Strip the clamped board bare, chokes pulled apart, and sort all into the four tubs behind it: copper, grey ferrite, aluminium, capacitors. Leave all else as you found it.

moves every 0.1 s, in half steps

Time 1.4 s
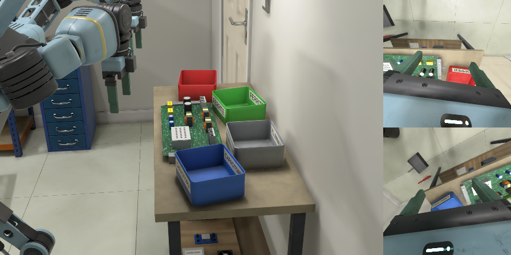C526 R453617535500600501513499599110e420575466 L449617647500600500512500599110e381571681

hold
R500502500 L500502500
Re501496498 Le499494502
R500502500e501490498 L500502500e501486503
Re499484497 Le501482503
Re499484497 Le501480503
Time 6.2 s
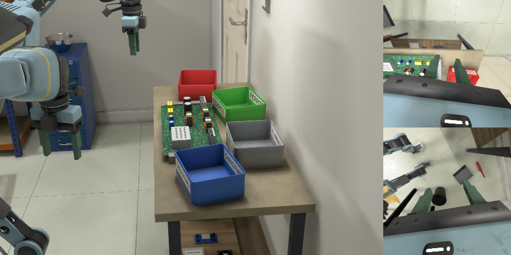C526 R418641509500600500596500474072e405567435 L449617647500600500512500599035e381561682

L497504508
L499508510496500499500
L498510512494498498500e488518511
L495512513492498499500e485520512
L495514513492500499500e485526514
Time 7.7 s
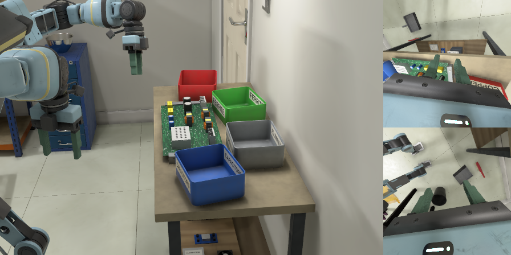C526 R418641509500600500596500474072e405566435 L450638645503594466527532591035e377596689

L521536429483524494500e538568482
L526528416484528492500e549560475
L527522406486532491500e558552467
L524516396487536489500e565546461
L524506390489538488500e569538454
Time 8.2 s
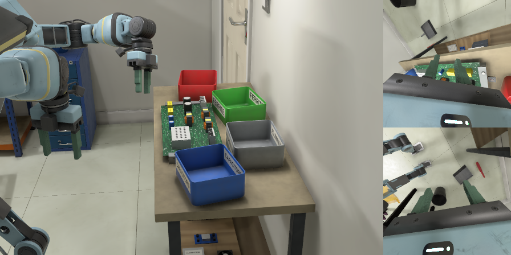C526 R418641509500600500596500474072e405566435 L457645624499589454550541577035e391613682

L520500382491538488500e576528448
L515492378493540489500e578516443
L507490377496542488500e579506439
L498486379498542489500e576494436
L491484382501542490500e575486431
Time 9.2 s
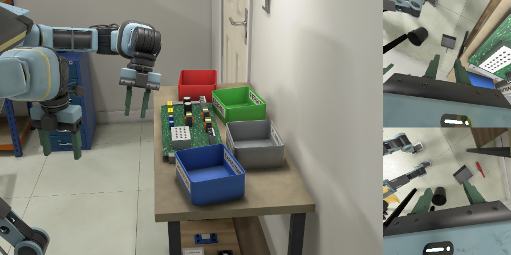C526 R418641509500600500596500474072e405566435 L456639560483592464596523513035e430606646

L481488440516532484500e535448436
L482488449516530484500e528446438
L486492457516526484500e523446442
L489494466515524486500e517448447
L490494473515520486500e512454453
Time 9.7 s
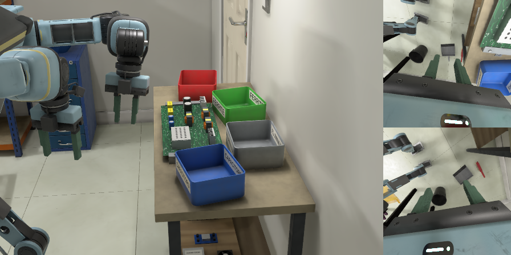C526 R418641509500600500596500474072e405566435 L452636547489598484599510489035e438592629

L493494478515518486500e508458460
L493498483515516488500e504460463
L496494488512512489500e502464471
L499498491509510493500e500472475
L500498494508508494500e500480483
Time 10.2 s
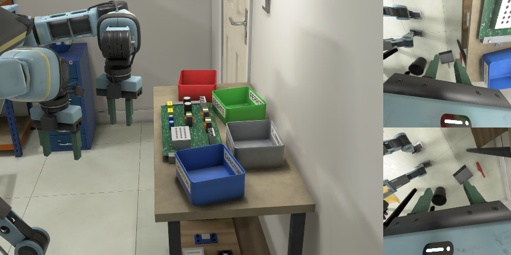C526 R418641509500600500596500474072e405567435 L450635543497600496597502477035e439582620

L499498496506504496500
L498500499503502497500
L500498500
hold
hold
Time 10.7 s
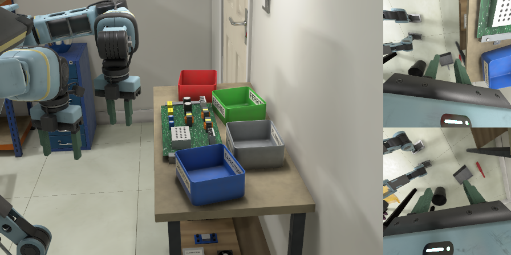C526 R418641509500600500596500474072e405567435 L451635542500600500597500474035e439580618

B503501502
B510504508
B521509516
B533514524
B543518532
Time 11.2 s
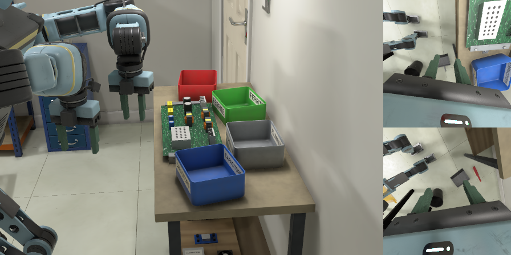C526 R431641517500600500598500479072e419567441 L461635552500600500598500479035e445580625

B550521538
B554524541
B557526543
B558526544
B557525544
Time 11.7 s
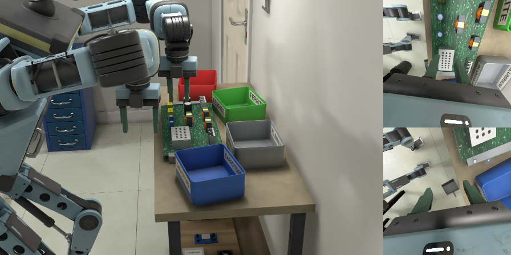C526 R463641541500600500600500494072e465567466 L488635580500600500600500494035e462580652

B553523541
B546520535
B539517530
B530513523
B519508515
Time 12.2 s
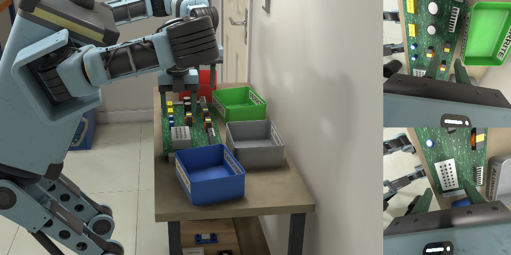C526 R490641568500600500600500507072e500567492 L509635609500600500600500507035e473580676

B508503506
hold
hold
hold
hold
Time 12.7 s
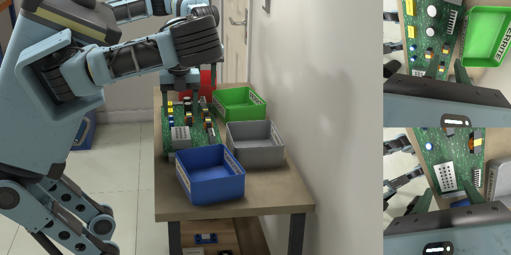C526 R490641568500600500600500507072e502567494 L509635610500600500600500508035e473580678

hold
hold
hold
R498512499500492500500
R498528499500484500500
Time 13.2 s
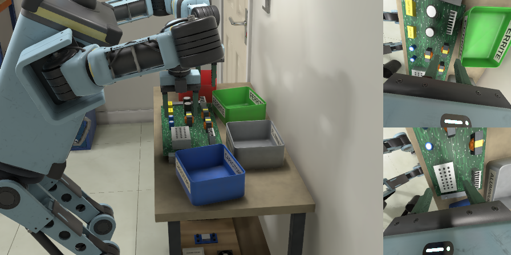C526 R490643568500600500599500511072e503567495 L509635610500600500600500508035e474580678

R496546499500488500500
R495558496
R496560499
R498556499e510528514
R500544500
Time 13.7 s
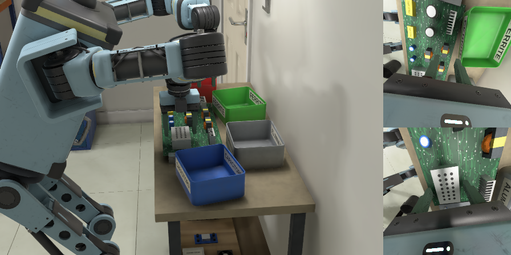C526 R489658568500600500599500515072e506576497 L510635610500600500600500508035e474580678

R500528500
R498518499
R500508500
hold
hold
R500500500500500500460
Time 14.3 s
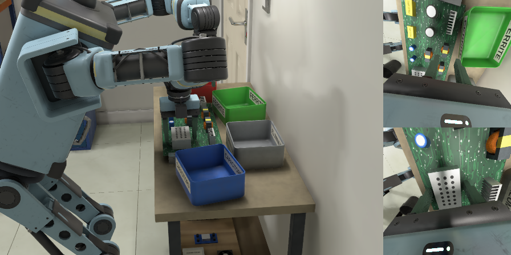C526 R489661568500600500599500515072e506578498 L509635610500600500600500508035e474580678

R500500500500500500460
R500500500500500500460
R500500500500500500460
R498500499500500500490
R498500499500500500490
R498500499500500500490
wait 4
R498492499 L499510497
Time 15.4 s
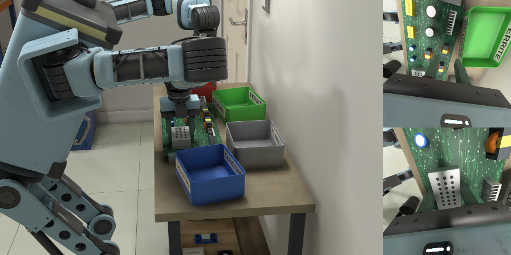C526 R489661568500600500599500515055e506578498 L510635610500600500600500508035e474580678

R498484499 L498524495
R498476499 L497538490
R500472500 L496550488
R502460501 L495560490
R510446497500502500500 L498560493
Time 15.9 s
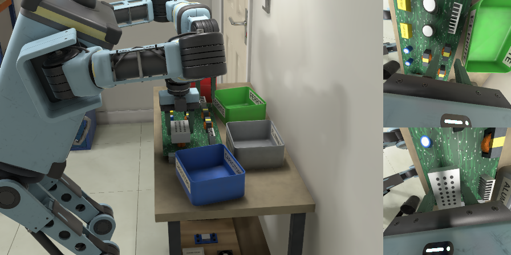C526 R489656568500600500599500515055e505575496 L509644608500600500600500508035e475586676

R534442489 L499550496
R564450476499502502500e479476463 L499538497
R588470467499504502500 L501524498e503508497
R600490463 L500516500
R603500462499502497500 L500504500
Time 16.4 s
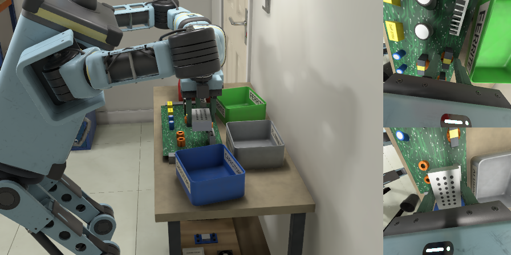C526 R507644561499600500599501513055e501571486 L509656607500600500600500508035e476591675

R603506460499502497500 L500502500500500500465
R605506461e498510489
R605508461500504500500
R603514462
R593528465498502499500 L500500500
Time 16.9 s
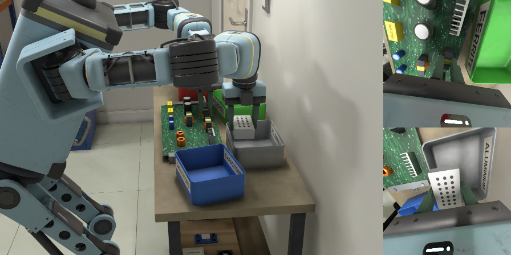C526 R536646551499600500599501510055e501576484 L509656607500600500600500508015e476591675

R567552477499502497500
R538574488
R515574495501502498500e511532512
R503558499e507524509
R497538501e504516506
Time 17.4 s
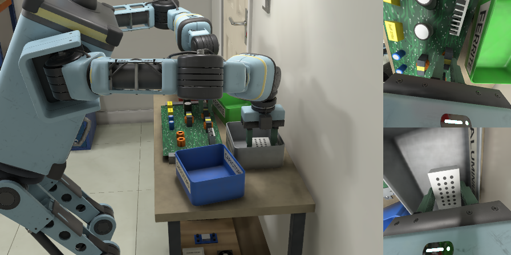C526 R546662547500600500600500508055e504584487 L509656607500600500600500508015e476591675

R499522502500500500500
R500512500
hold
hold
R500502500500500500510 L500494500
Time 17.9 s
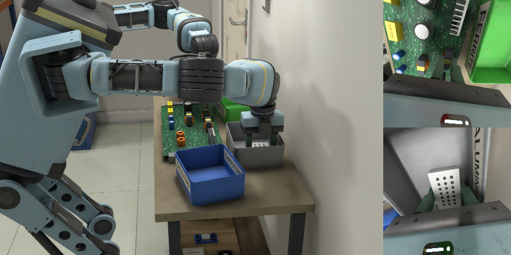C526 R546665547500600500600500508055e504586488 L509656607500600500600500508015e476591675

R500500500500500500509 L500486500
R500484500 L500478500
R498464499 L500466500
R498446499 L499462502
R495432502 L508450503
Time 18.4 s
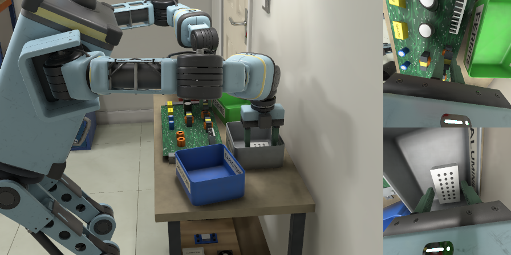C526 R546658547500600500600500508064e503583486 L509650607500600500600500508015e475588676

R472428520 L533444503
R446436538 L559448506
R426460552e497464509 L581472510
R414484559499500502471 L593502512
R408494561 L580540509e517520459
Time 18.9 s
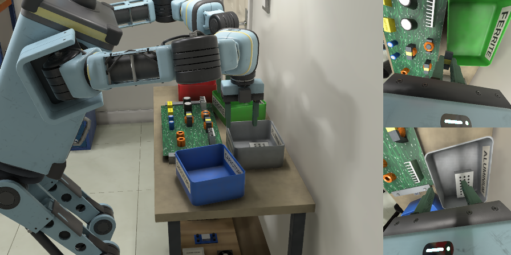C526 R530645558500600500600500508060e502574488 L526640609499600500600501508015e478585669

R411496560500500500500 L556570505e511532470
R408496561 L528586504
R410496562 L508586503
R410496562 L500576500
R411496560 L501558498
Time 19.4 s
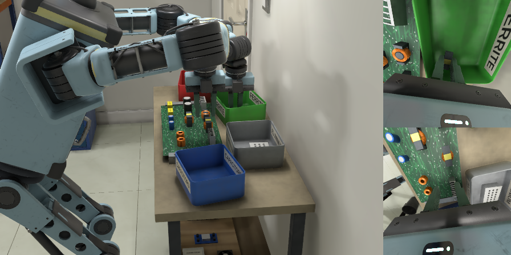C526 R505644574501600500600499508035e505570499 L533661610500600500600500508015e480596664

R411498560e508480567 L498538499
R411504560 L498522499
R420522552
R434546542 L500504500
R464560523
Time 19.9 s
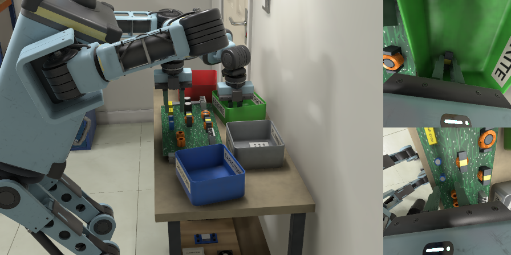C526 R483649588500600499600500508035e507569520 L533666610500600500600500508015e480599664

R488566509
R500554500
R500536500e504514508
R500520500
R500510500
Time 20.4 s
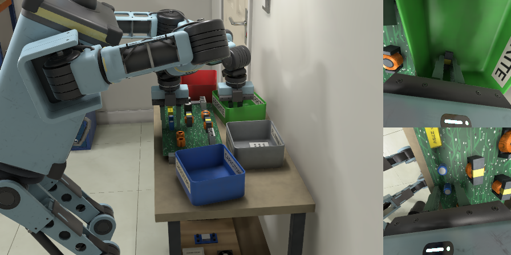C526 R481661590500600500600500508035e508576524 L533667610500600500600500508015e480599664

hold
hold
R502500501500500500466
hold
hold
